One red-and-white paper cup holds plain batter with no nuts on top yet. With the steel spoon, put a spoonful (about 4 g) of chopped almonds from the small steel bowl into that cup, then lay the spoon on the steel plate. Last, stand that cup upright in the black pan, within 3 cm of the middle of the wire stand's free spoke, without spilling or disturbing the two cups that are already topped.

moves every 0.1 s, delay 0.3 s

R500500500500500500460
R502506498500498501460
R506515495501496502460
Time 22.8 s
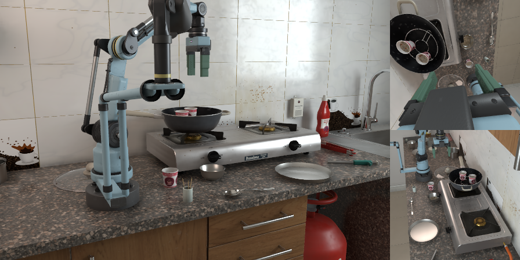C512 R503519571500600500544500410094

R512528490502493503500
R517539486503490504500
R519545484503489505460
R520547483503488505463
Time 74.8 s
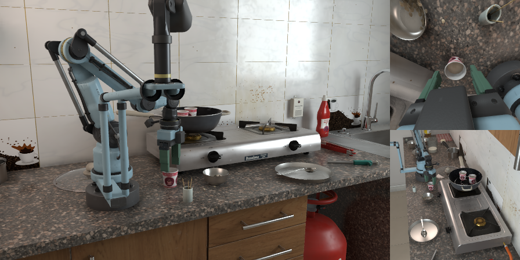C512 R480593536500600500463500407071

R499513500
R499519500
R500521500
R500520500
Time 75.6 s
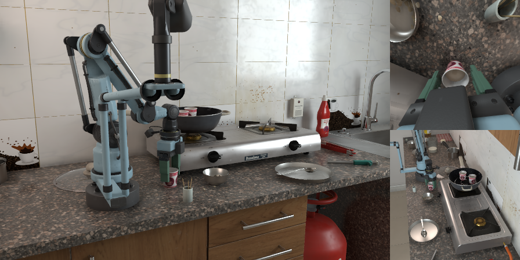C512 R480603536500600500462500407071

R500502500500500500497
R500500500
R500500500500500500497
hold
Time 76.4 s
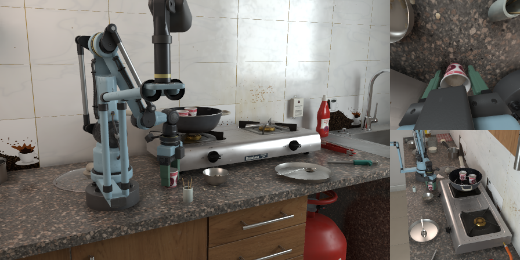C512 R480606536500600500462500407058

R500500500500500500497
hold
hold
R500500500500500500497
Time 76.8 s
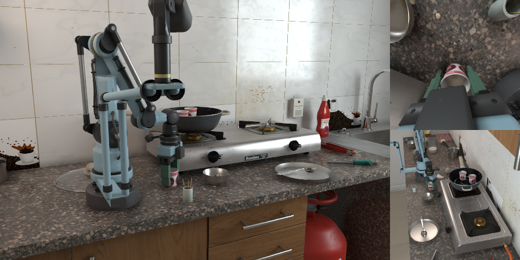C512 R480606536500600500462500407055

hold
hold
R501495501
R501490502500500500497
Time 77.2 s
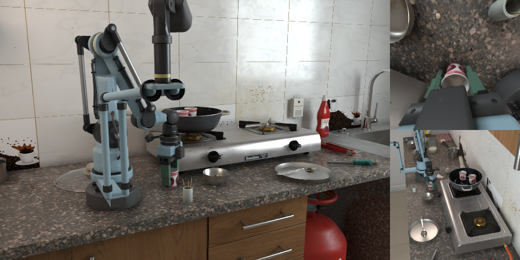C512 R480606536500600500462500407053

R501483504500500500496
R502478505500500500508
R503472506
R503466507500500500508
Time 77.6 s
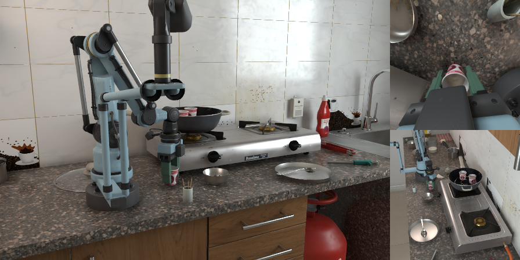C512 R480604536500600500462500407051

R503460509
R504455512
R506450514
R507448516
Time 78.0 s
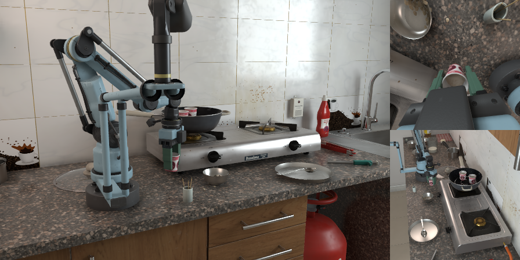C512 R481591539500600500462500407049

R508448519
R509449522
R510450525
R512453529
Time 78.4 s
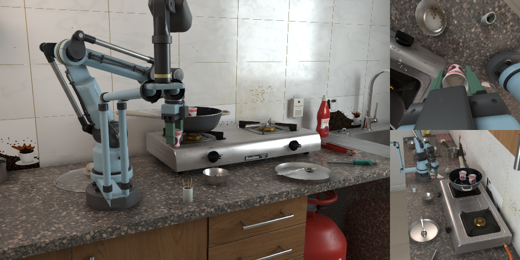C512 R484568546500600500462500407049

R515461535
R518468542
R519479547
R520487550
